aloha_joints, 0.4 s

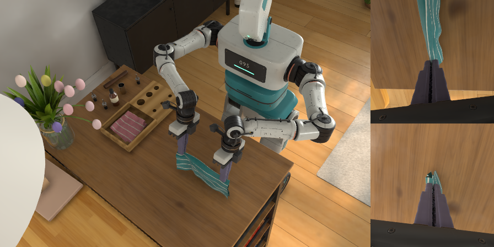R joints 105 7 -88 68 -90 92 -29, 569 -8 1080, 25 0 -97, -97 0 -25, 2. L joints 104 36 -88 85 90 -92 -42, 569 197 1080, 24 0 -97, -97 0 -24, 2. Torso joints 379. Base. Camera 1119 609 2344, -42 -44 -80, -63 77 -9
[1.821, 0.634, -1.536, 1.482, 1.574, -1.613, -0.726, 0.02, 1.826, 0.125, -1.542, 1.192, -1.579, 1.604, -0.507, 0.02, 0.379, 0.000, 0.000, 0.000]

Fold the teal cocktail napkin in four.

[1.738, 0.799, -1.572, 1.908, 1.393, -1.483, -0.456, 0.02, 1.774, 0.271, -1.617, 1.652, -1.739, 1.499, -0.183, 0.02, 0.379, 0.000, 0.000, 0.000]
